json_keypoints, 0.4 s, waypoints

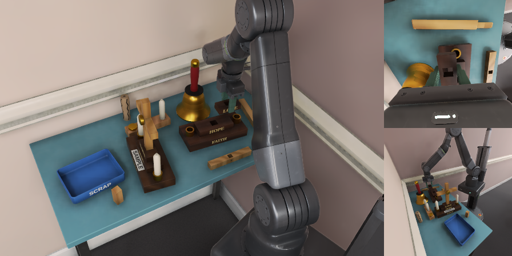R 473 -301 100, 0 0 -100, -92 38 0, 39. Camera -128 536 971, 49 -53 -70, -72 -70 3
{"arm": {"points": [473.2, -300.4, 219.6, 500.7, -312.2, 99.6, 445.7, -289.5, 99.5]}}

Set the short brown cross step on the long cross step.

{"arm": {"points": [475.0, -236.2, 212.9, 499.2, -245.9, 92.8, 450.4, -225.3, 93.0]}}
